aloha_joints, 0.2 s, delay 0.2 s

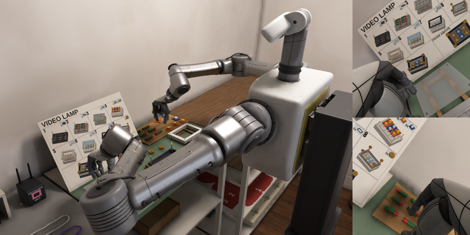R joints 70 46 -66 95 -131 73 -114, 669 -104 129, -2 0 -100, 100 1 -2, 17, tips 15 27 134, 16 74 135, 7 47 81, -11 43 71. L joints 24 79 -44 133 34 -64 69, 539 352 123, 0 0 -100, -100 0 0, 39, tips 14 -23 134, 25 -79 135, 6 -79 135, -11 -80 131. Torso joints 795. Base. Camera -246 914 830, 56 -70 -45, -78 -63 1
[0.414, 1.375, -0.770, 2.328, 0.595, -1.117, 1.198, 0.38, 0.014, -0.023, 0.134, 0.025, -0.079, 0.135, 0.006, -0.079, 0.135, -0.011, -0.080, 0.131, 1.215, 0.810, -1.156, 1.663, -2.291, 1.268, -1.992, 0.17, 0.015, 0.027, 0.134, 0.016, 0.074, 0.135, 0.007, 0.047, 0.081, -0.011, 0.043, 0.071, 0.795, 0.000, 0.000, 0.000]

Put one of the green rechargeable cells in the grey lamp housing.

[0.414, 1.376, -0.769, 2.329, 0.596, -1.118, 1.198, 0.38, 0.014, -0.022, 0.134, 0.025, -0.079, 0.135, 0.006, -0.078, 0.135, -0.011, -0.080, 0.131, 1.170, 0.693, -1.200, 1.466, -2.379, 1.145, -2.020, 0.17, 0.015, 0.027, 0.134, 0.016, 0.074, 0.135, 0.007, 0.048, 0.080, -0.011, 0.044, 0.071, 0.795, 0.000, 0.000, 0.000]
